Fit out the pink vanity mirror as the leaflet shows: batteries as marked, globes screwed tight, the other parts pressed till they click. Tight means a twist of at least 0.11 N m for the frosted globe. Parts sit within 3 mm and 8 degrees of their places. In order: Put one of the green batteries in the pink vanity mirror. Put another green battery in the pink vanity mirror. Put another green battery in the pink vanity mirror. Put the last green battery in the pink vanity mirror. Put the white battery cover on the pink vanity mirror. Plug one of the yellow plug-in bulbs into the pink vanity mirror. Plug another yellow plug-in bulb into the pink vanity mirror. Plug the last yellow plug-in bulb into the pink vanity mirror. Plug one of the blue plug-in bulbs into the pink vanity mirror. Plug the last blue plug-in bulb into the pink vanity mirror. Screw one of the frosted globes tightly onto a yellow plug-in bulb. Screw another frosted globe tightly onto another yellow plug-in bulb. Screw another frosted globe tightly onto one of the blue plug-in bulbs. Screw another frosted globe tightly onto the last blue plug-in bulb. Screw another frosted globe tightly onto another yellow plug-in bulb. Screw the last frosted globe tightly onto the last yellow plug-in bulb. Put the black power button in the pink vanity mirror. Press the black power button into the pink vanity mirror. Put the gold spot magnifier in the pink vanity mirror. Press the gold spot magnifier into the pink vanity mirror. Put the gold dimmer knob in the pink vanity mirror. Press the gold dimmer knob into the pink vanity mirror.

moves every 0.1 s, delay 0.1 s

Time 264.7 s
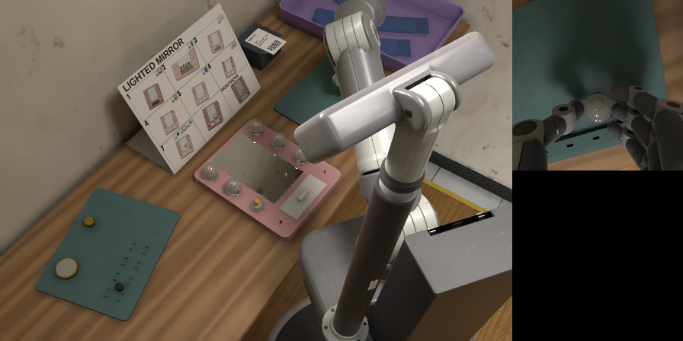C555 R578808548500600500588500547037t500469676i530526678m500529679r470526678e552693465

Rt500505498m500496498
Rt500506498i500498500m500494499r500497500
R500497500
R500493500t500505499r500498500
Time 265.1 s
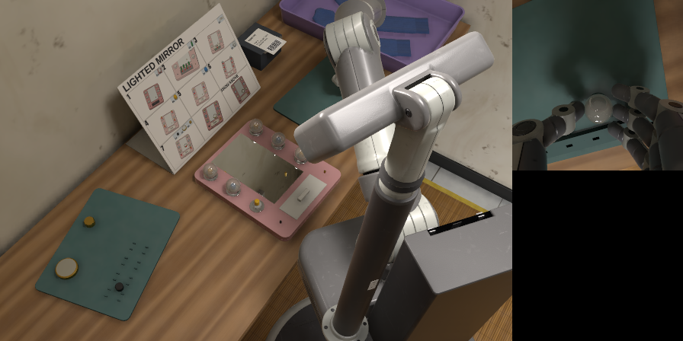C555 R578809548500600500588500548037t500470675i530527677m500530678r470526677e552693465

R500478500
R500462499i500499500m500493499
R497455495500495500500r500499500
R493457491500488500500
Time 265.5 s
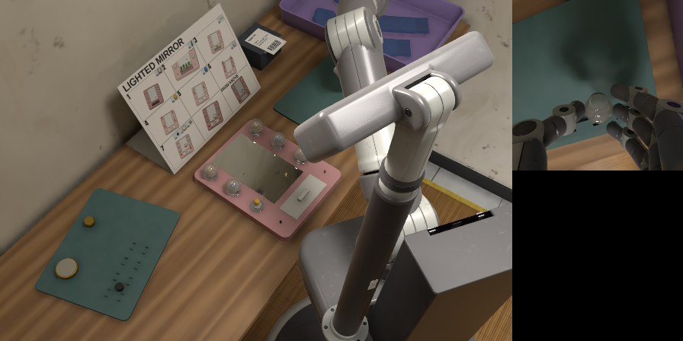C555 R578797548500600501587499549036t500471675i530525677m500531678r470525677e552688462

R487472483499478500500
R482490475499469500500
R477499467499460500500
R473500462499452500500
